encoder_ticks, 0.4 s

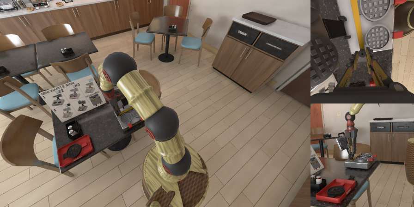R joints 2 27 26 89 1 37 -73, 630 -14 905, 1 1 -100, -94 33 -1, 25. Torso joints 250. Camera 30 140 1732, 41 -42 -81, -71 -70 0
2068,2353,2339,3064,2059,2473,1216,25,250

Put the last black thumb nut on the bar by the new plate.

2193,2344,2348,3072,2053,2471,622,17,250
